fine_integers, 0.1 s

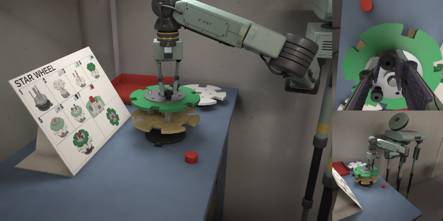R 634 273 1046, 0 0 -100, 96 27 0, 25. Base. Camera 371 1198 1380, 26 -88 -39, -96 -28 -1
63448,27298,104561,-18925,-25055,-1,2492,0,0,0

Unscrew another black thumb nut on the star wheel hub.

63476,27271,104556,-11990,-29018,6,1909,6,-1,-1
